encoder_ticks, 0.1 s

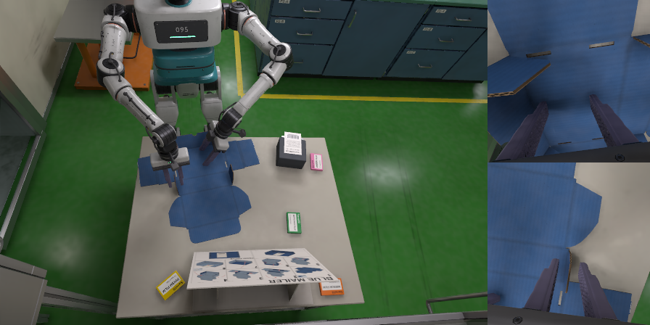R joints 92 7 -105 44 97 -73 33, 655 -93 869, 18 1 -98, 8 -100 0, 33. L joints 95 26 -117 83 -64 45 -41, 517 33 819, 3 -43 -90, 100 8 0, 69. Torso joints 331. Base. Camera 1166 -17 1885, -48 17 -86, 19 98 9
3098,2122,851,2549,3151,1219,2422,33,3127,2338,717,2997,1317,2560,1587,69,331,0,0,2048

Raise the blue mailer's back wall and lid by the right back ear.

3078,2111,851,2523,3145,1230,2416,30,3111,2330,712,2984,1314,2555,1578,69,330,0,0,2048
